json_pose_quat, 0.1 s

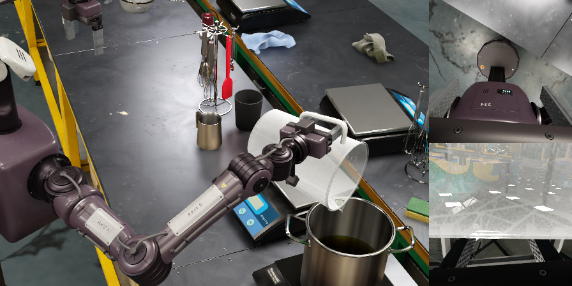R 574 -593 525, 100 8 0, -8 98 -15, 68. L 308 -5 608, 0 0 -100, 0 -100 0, 110. Camera -569 -1338 1429, 58 57 -59, 71 -71 2
{"right": {"position": [0.574, -0.593, 0.525], "rotation": [0.706, -0.083, 0.703, -0.025], "gripper": 0.068}, "left": {"position": [0.308, -0.005, 0.608], "rotation": [0.001, -1.000, 0.000, 0.001], "gripper": 0.110}}

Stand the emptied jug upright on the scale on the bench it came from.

{"right": {"position": [0.574, -0.558, 0.527], "rotation": [0.700, -0.139, 0.696, -0.075], "gripper": 0.070}, "left": {"rotation": [0.000, -1.000, 0.000, 0.001]}}
